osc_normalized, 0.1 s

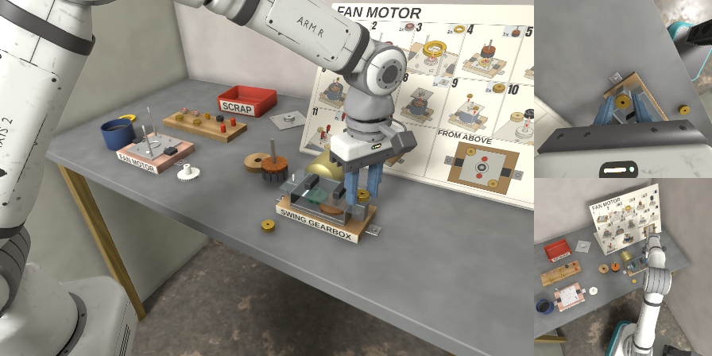R 189 -559 78, -1 0 -100, -29 96 0, 34. Base. Camera -285 -359 461, 82 -6 -56, -12 -99 -8

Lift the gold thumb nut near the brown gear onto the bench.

[0.000, 0.001, 0.003, -0.009, 0.004, -0.348, 0.38, 0.000, 0.000, 0.000]
